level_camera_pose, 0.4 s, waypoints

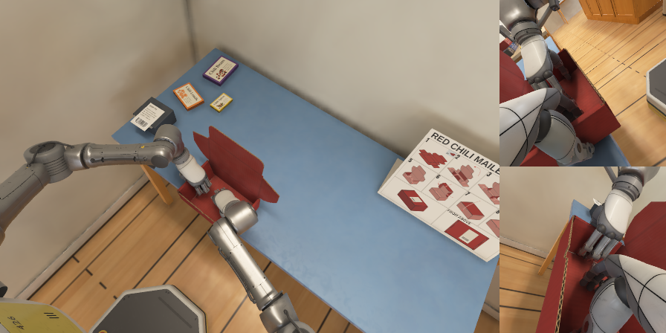R -57 1008 328, 3 100 -1, -51 3 86, 75, tips 11 6 134, 25 96 135, 7 97 135, -11 97 131. L -173 1001 424, -9 99 8, -78 -12 61, 30, tips 16 -35 134, 25 -81 135, 7 -81 135, -11 -79 131. Base. Camera 1828, 3 89 45, 100 -3 0
R486752332503600499449503586075t500500500i500500500m500500500r500500500 L457750356491599508422488561030t500500500i500500500m500500500r500500500 B500500500

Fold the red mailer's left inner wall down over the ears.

R486755331504600494450507586076m500503503 L457750356489599509422486561000t505458478i498527493m499514496r500507499
